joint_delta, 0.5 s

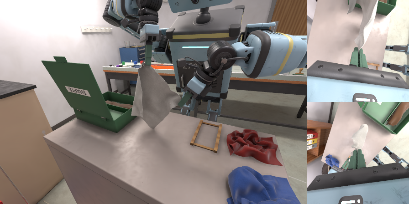R joints 152 31 -104 106 112 -84 116, 469 -120 323, 17 0 -99, -71 -70 -12, 2. L joints 116 34 -90 106 102 -61 -22, 476 24 177, -1 -52 -85, -100 1 0, 2. Torso joints 418. Base. Camera 943 169 420, -78 -45 -44, -48 88 -5

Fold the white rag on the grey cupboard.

R504553479534520492606501 L601441478502520392583501 T499 B500500500
